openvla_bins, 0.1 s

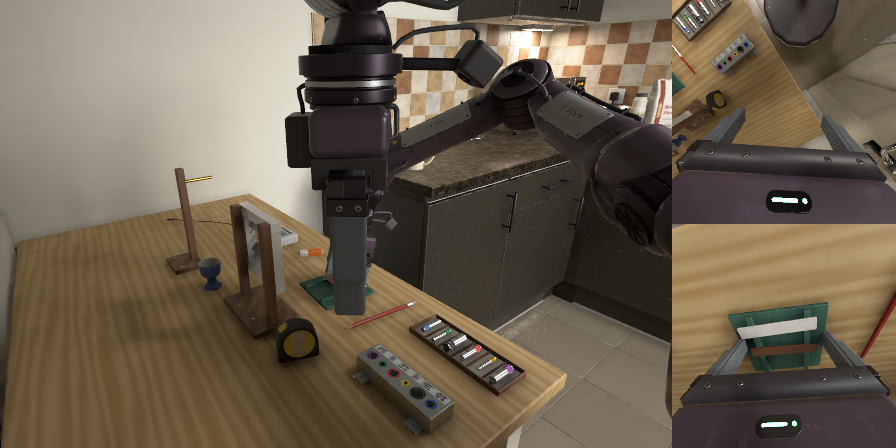R 17 127 893, -21 95 24, 49 32 -81, 109. L 12 26 321, 2 93 38, -5 38 -93, 110. Camera 1275, -2 -93 -38

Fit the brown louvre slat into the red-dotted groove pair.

128 128 128 128 128 128 213 128 128 128 128 128 128 255
